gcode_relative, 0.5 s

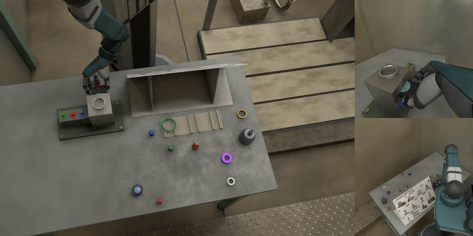R 123 -393 102, 51 -38 -77, -59 -81 0, 29, tips 16 16 124, 15 75 125, 6 45 63. Base. Camera 647 -678 1296, -18 32 -93, 75 65 8

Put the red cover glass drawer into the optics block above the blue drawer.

G91 G1 X0.0 Y0.0 Z0.0 A0.0 B0.0 C0.0 S34.8
M100 (thumb) -1.6 -21.0 2.5
M100 (index) -1.4 21.2 3.5
